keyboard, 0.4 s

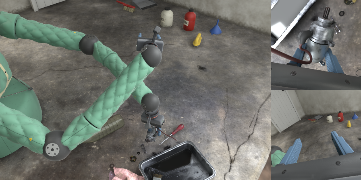R 52 522 953, 2 13 99, 99 9 -3, 72. L 80 977 756, 13 99 -7, -85 15 50, 45. Camera 1093, -1 67 75, 100 2 0

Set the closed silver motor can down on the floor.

L> d7 f49 s21 i4 e1 l4 x10
